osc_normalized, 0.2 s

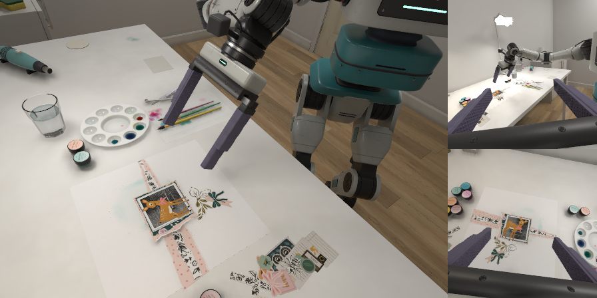R 573 -471 141, 43 -40 -81, -68 -73 0, 128. L 449 85 289, -8 -99 -7, -100 8 5, 128. Camera 934 -362 497, -70 -8 -71, -18 98 7

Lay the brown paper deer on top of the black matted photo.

done
